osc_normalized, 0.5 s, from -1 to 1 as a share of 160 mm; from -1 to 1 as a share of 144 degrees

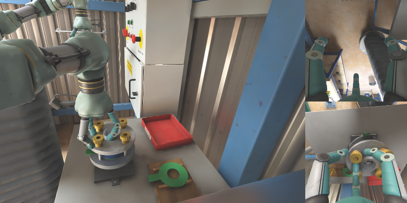R 318 -390 158, 0 0 -100, 77 64 0, 44, tips 0 -30 146, 26 15 147, -26 15 146. L 439 220 329, 0 0 -100, 21 -98 0, 142, tips 0 82 147, 71 -41 147, -71 -41 147. Base. Camera 235 -782 462, 51 74 -43, 84 -54 5

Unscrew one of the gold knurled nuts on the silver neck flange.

[0.000, 0.000, 0.000, 0.000, 0.000, 0.000, 0.65, 0.000, 0.050, -0.003, -0.042, -0.027, -0.001, 0.039, -0.021, 0.000, 0.000, 0.000, 0.000, 0.000, 0.000, 0.000, -1.00, 0.000, 0.000, 0.000, 0.000, 0.000, 0.000, 0.000, 0.000, 0.000, 0.000, 0.000, 0.000]
